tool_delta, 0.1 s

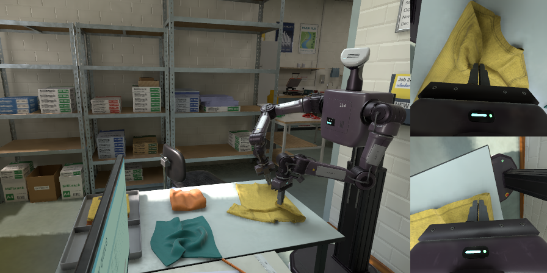R 398 639 1450, 34 94 0, 94 -34 -1, 3. L 376 606 1147, 0 100 0, -76 0 -65, 3. Base. Camera 662, 0 24 97, 100 -2 0

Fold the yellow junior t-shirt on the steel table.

R500500500500500500501 L503504479500500497502 B500500500
